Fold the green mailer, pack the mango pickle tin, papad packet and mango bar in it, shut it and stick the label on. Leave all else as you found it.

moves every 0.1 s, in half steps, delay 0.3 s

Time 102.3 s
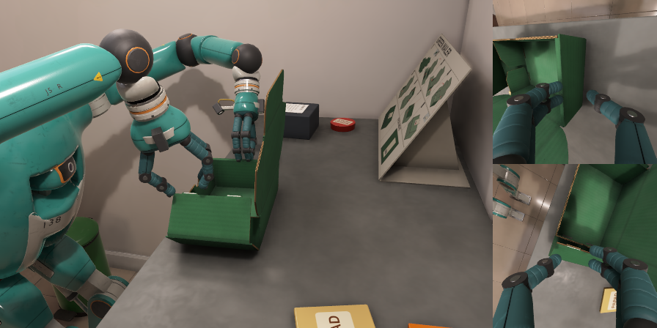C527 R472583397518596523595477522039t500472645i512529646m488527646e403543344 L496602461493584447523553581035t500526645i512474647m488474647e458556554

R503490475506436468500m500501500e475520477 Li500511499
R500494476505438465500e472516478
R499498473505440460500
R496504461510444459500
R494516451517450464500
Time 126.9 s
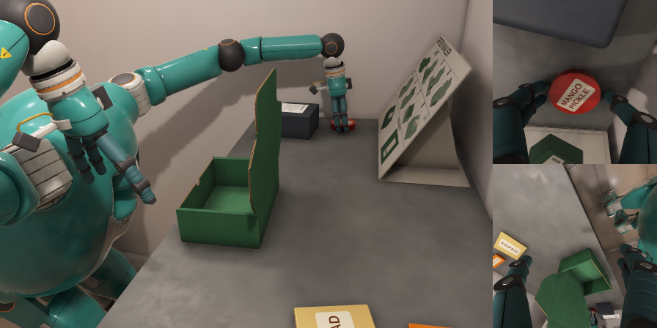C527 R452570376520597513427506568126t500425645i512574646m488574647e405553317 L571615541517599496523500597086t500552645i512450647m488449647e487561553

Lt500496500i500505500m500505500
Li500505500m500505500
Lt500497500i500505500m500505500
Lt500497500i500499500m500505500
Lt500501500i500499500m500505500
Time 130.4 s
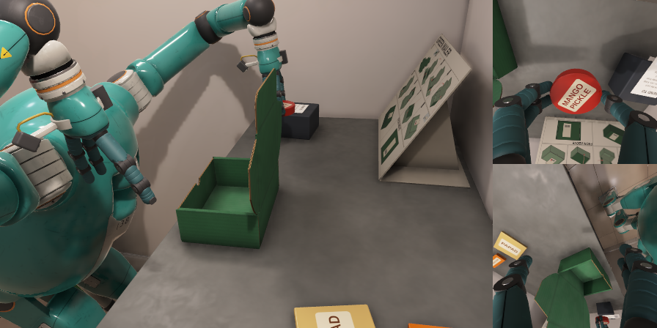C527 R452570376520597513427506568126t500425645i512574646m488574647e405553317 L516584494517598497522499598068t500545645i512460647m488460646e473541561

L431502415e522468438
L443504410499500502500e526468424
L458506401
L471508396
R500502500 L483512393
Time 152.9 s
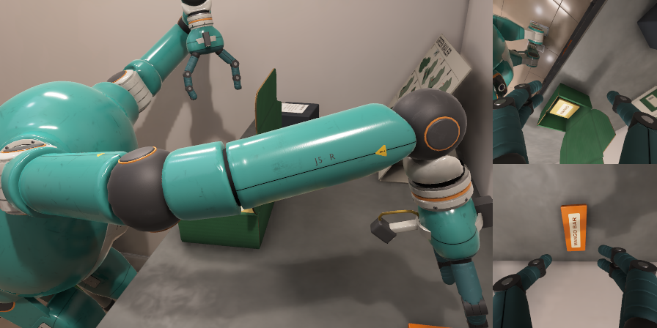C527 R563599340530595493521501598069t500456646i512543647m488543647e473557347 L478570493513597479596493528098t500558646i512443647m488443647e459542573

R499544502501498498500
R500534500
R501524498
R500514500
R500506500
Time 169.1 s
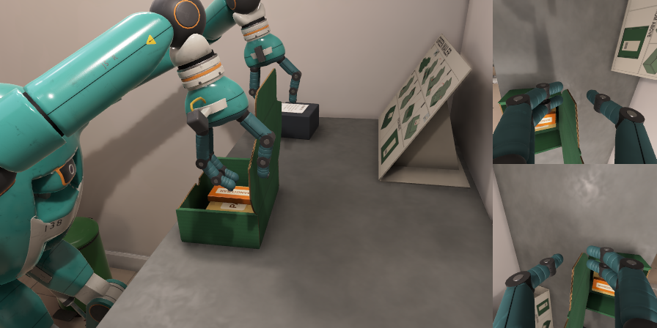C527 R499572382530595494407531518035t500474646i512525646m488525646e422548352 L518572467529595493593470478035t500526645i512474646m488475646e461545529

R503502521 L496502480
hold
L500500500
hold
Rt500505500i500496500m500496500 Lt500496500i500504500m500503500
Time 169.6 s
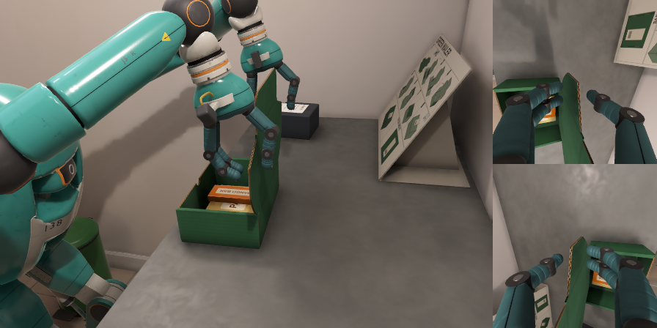C527 R500573390530595495407530519035t500474646i512525646m488525646e426548357 L516573459529595493593470478035t500526645i512474646m488475646e463545523

Lt500495500m500504500
Rt500505500i500496500m500495500 Lt500495500i500504500
Rt500505500i500496500m500495500 Lt500495500i500504500m500504500
Rt500505500i500496500m500495500 Lt500495500i500504500m500504500
Rt500505500i500496500m500495500 Lt500495500i500504500m500504500
Rt500505500i500496500m500495500 Lt500495500i500504500m500504500
Rt500505500i500496500m500495500 Lt500495500i500504500m500504500
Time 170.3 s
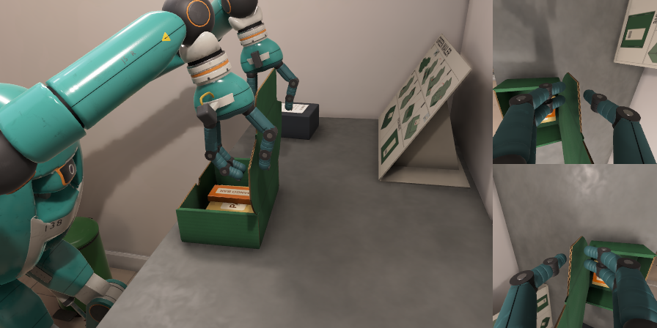C527 R500573390530595495407530518024t500479646i512521646m488520646e426548357 L516573459529595493593470478025t500521645i512479646m488478646e463545523

Rt500505500i500496500m500495500 Lt500495500i500504500m500504500
Rt500505500i500496500m500495500 Lt500495500i500504500m500504500
Rt500505500i500496500m500495500 Lt500495500i500504500m500504500
Rt500505500i500496500m500495500 Lt500495500i500504500m500504500
Rt500505500i500496500m500495500 Lt500495500i500505500m500504500
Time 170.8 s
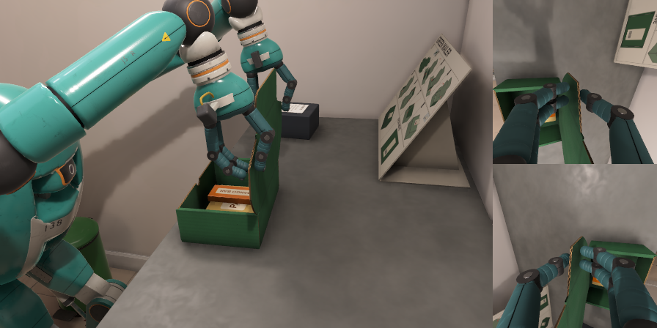C527 R500573390530595495407530518009t500488646i512515646m488513646e426548357 L516573460529595493593470478011t500513645i512485646m488485646e463545523

Rt500500499i500496500m500500499 Lt500498500i500505500m500504500
Rt500500499i500495500m500500499 Lt500501500i500500501m500504500
Rt500508497i500496499m500494498 Lt500494497i500504498m500503499
Rt500520490i500488494m500484494 Lt500481490i500513494m500511495
Rt500530482i500481489m500477489 Lt500471482i500521489m500519490
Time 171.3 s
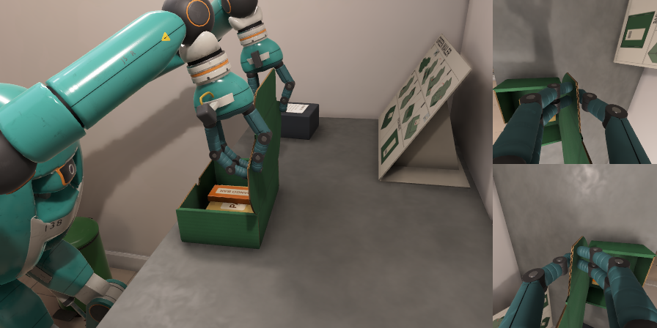C527 R500573390530595495407530518002t500491646i512511647m488510647e426548357 L516573460529595493593470478002t500508646i512489647m488489646e463545523

Rt500531479i500477487m500475486 Lt500470480i500524488m500522488
Ri500478488 Li500524488m500523488
Rt500529480
Lm500522488
hold
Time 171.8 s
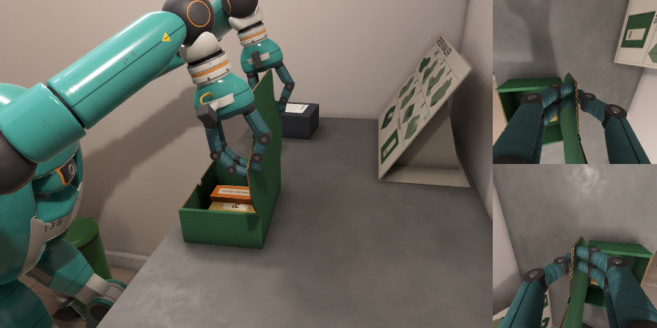C527 R500573390530595495406530518000t500494645i512509646m488508646e426548357 L516573460529595493593470478000t500505645i512491646m488491646e463545523

R497500501500502500500 L498500499501496498500
R492500503500518500500 L491500500500480500500
R484500506499534502500 L482498501498464504500
R481500509501540503500 L478498501497458505500e495488491
R481500509505542503500e500488509 L476500500496456505500e497486492
R482500509507542503500e493480506 L477500498496456505500
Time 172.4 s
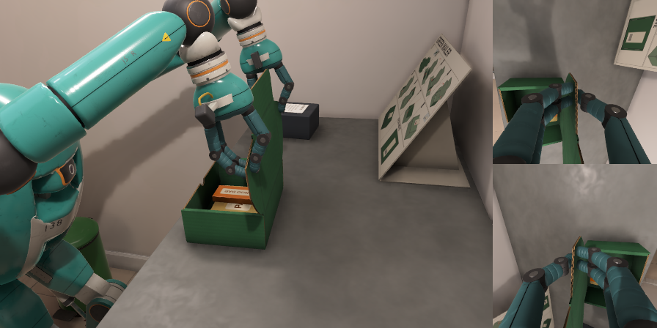C527 R499573390529595493408530524000t500494645i512508646m488508646e426548357 L515573460529596495594470484000t500505645i512491646m488491646e463545522

R482500511507542503500e493480506 L478500496493456506500
R483504512510542502500t500528481m500474486e497486505 L477504494490456507500
R483502512511542501500 L477504492489458506500
R484502515511540501500e495488502 L477504492487458505500
R486502516513540500500e493484501 L479502493487458505500
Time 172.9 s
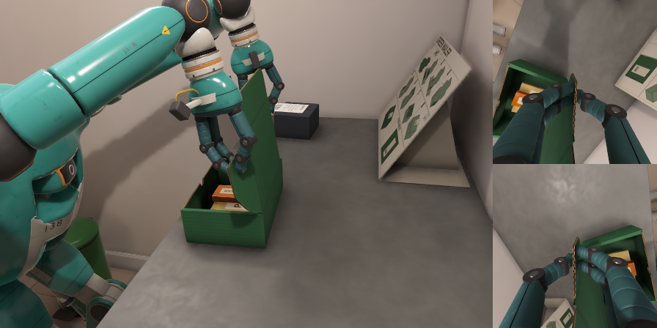C527 R494573392522597487425525561000t500494645i512508646m488508646e425544359 L508573460524597503593476529000t500505644i512492646m488491646e462543521

R486502516514540498500 L480504491485458504500
R486504516516538499500 L481506489483458503500
R488504516515538496500 L481506489484460501500
R487504518513540495500 L481506489486460498500
R487504518512540492500 L482506487486458496500e496496514
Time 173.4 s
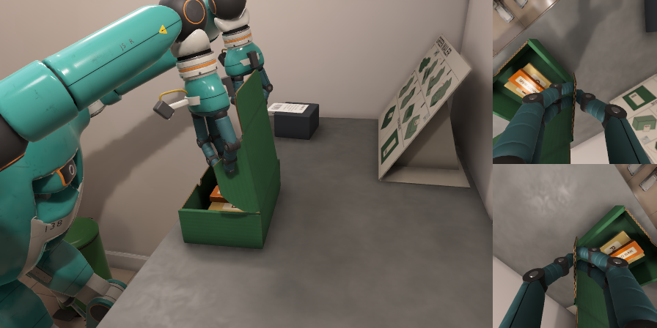C527 R490574395518598490451518585000t500494645i512508646m488508646e424542358 L503574459519598500577485562000t500505644i512492646m488491646e462544522

R490504517512540492500 L483506485487458494500t500473482i500523487m500523487
R492504518510540492500 L485506484485458493500
R493504519509538491500 L486506487485458493500
R493504519509538491500t500527483e493492497 L484508486486462491500
R494504517510538489500 L484512488486468487500
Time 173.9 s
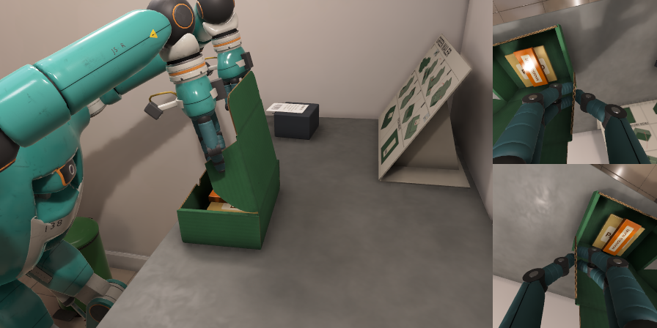C527 R487576399521598495487508599000t500494644i512508646m488508646e422542355 L499576456523597495547493588000t500505644i512492646m488491646e461543525

R490508517509534485500 L476524495486480474500
R486514516506526478500 L468536503489494462500
R479520512498514471500 L467544505491500458500
R472528509493504464500 L469548505489502457500e492512536
R471532506492500461500i500477487m500474485e478516466 L472552503490502456500
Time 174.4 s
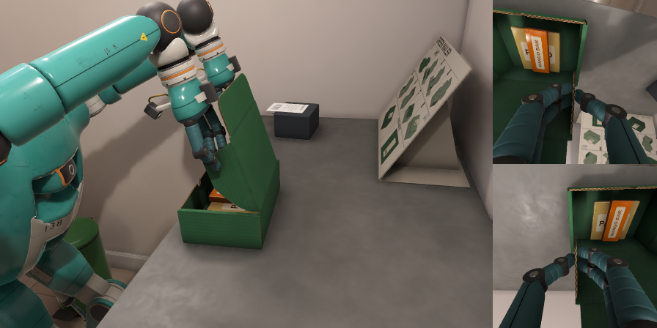C527 R485578404529595493523500597000t500494644i512509646m488508646e421541354 L495578454537593492516502599000t500505644i512492646m488491646e461544530

R472534504492500461500 L477550502492502459500
R475536506492500461500 L487534500496502476500
R477536507493500464500
R485524504495500478500 L501506498501502498500
R497510503
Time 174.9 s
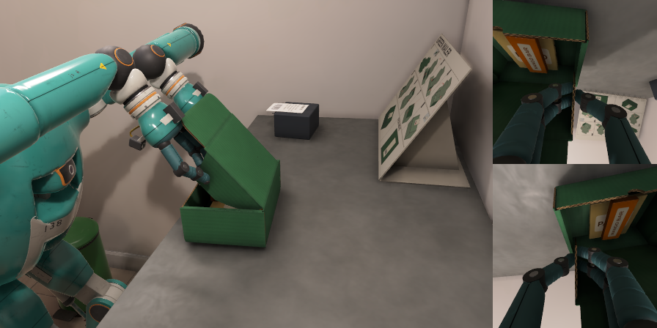C527 R478585406559579486528496596000t500494644i512509646m488507646e416545346 L487588455570570484517505598000t500505644i512492646m488491646e459547538

Lt500474483
hold
Lt500480488i500518491m500518491
Lt500493497i500506498m500506498
Lt500501500i500499500m500499500
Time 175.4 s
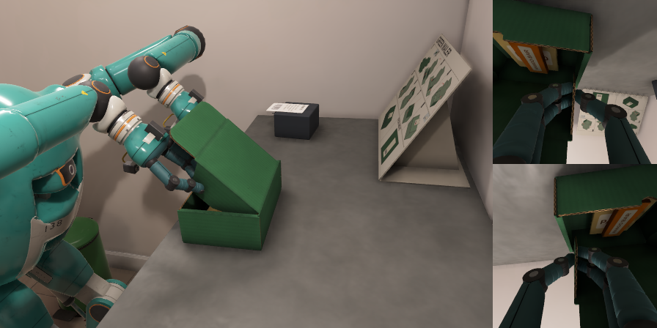C527 R476590406573567483528495596000t500494645i512509646m488507646e416547345 L487590455572567483518505598000t500505644i512492646m488491646e460548538

Lt500502500i500498500m500498500
Lt500503500i500497500m500497500
Lt500503500i500496500m500496500
Lt500515500i500488500m500488500
Lt500526499i500480500m500480500
Lt500535498i500474500m500474500
Lt500529499i500471500m500471500
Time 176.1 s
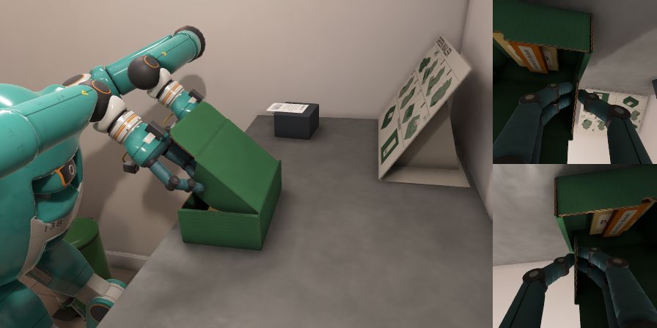C527 R476590407573567483528495596000t500494645i512509646m488507646e416547345 L487590455572567483518505598006t500511645i512488646m488487646e460548538

Lt500525500i500471500m500471500
Lt500523501i500472500m500473500
hold
hold
Rt500526484i500477487
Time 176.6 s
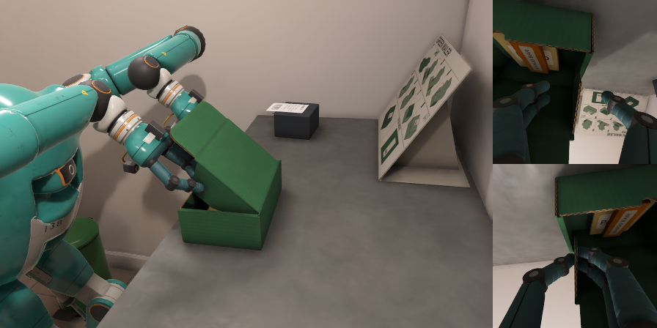C527 R476590407573567483528495596000t500494645i512509646m488507646e416547345 L487590455572567483518505598093t500556645i512446647m488446647e460548538

Li500499500
hold
hold
hold
Lt500499500
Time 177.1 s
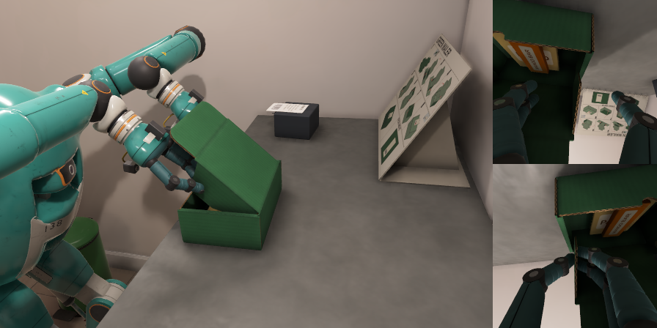C527 R476590407573567483528495596000t500494645i512509646m488507646e416547345 L487590455572567483518505598112t500565645i512436647m488436647e460548538

L497496501
L484486506502502501500
L470478513505504503500
L463472527506504507500
L466470544504502511500
Ri500477486m500474484 L490480570504500515500
L514492588503496521500
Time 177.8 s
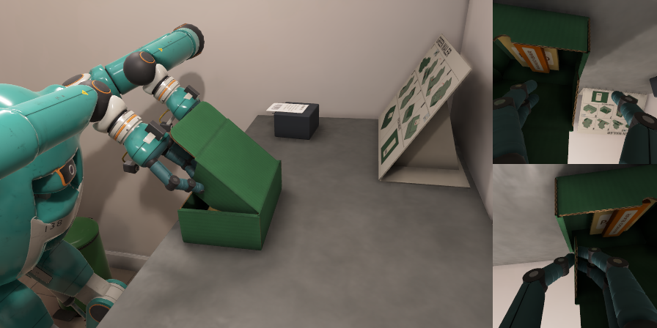C527 R476590407573567483528495596000t500494645i512509646m488507646e416547345 L483587457571568484519503598112t500565645i512436647m488436647e459546539

L532498574496478533500e466504559
L539498544488460545500e490496511
R501502498 L539496511485448552500
L536496494482442553500
L535498486482438553500
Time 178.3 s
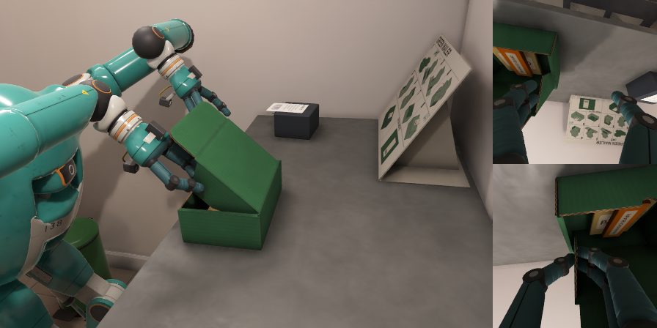C527 R476590407572567483527495596000t500494645i512508646m488507646e416547345 L482583474559580488513505599112t500565645i512436647m488436647e450545556

L535498486481438551500
L535498486481438551500
L535498487481440551500
L535500486481440551500e518508462
Rt500525485i500477487m500473483 L535500487481438551500
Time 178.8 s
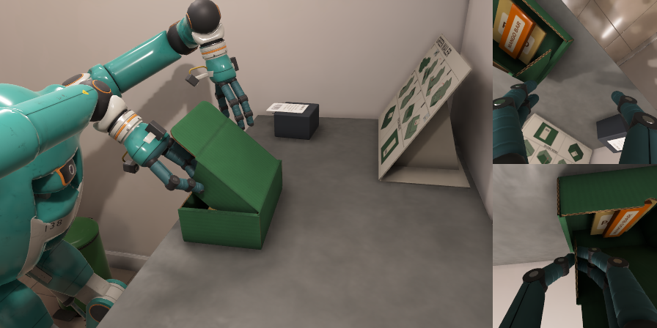C527 R476590407572567483527495596000t500494645i512508645m488507646e416547345 L491582474517598493455514588112t500565645i512436647m488436647e456546545

L535498487481438551500
L533500486481440551500
L532502484481440551500
L531502481481438551500
L531504475481438551500
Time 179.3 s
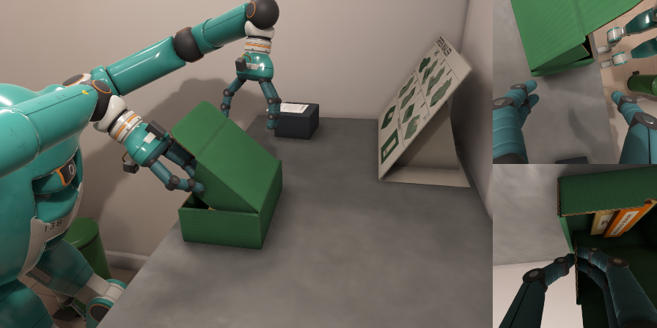C527 R475590407572567483527495596000t500494645i512508645m488507646e416547345 L500581469473592470410488542112t500565645i512436647m488436647e463551533

L529506465482440549500
L523510445482446544500
L516514423484454539500
L505516408491472524500
L495518401
